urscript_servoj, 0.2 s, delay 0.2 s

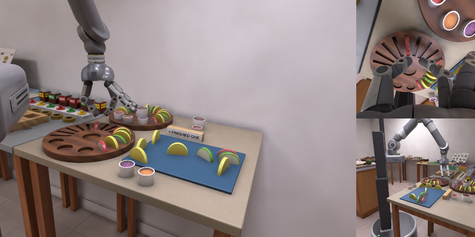R joints 18 40 -11 106 -3 39 64, 530 -254 94, -1 -6 -100, -27 -96 6, 15, tips 0 -20 176, 30 122 159, 0 18 178, -30 122 159. Torso joints 871. Base. Camera -326 -196 333, 88 -38 -29, -38 -92 7
servoj([0.3128, 0.6918, -0.1915, 1.8559, -0.0590, 0.6868, 1.1101])
rq_move(229)
set_thumb([0.000, -0.020, 0.176])
set_index([0.030, 0.122, 0.159])
set_middle([0.000, 0.018, 0.178])
set_ring([-0.030, 0.122, 0.159])
set_torso([0.871])
set_base([0.000, 0.000, 0.0000])

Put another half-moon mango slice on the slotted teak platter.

servoj([0.4392, 0.6080, -0.2551, 2.0263, -0.0264, 0.5976, 1.1601])
rq_move(230)
set_thumb([0.000, -0.021, 0.176])
set_index([0.030, 0.125, 0.157])
set_ring([-0.030, 0.125, 0.157])
set_base([0.000, 0.000, 0.0001])
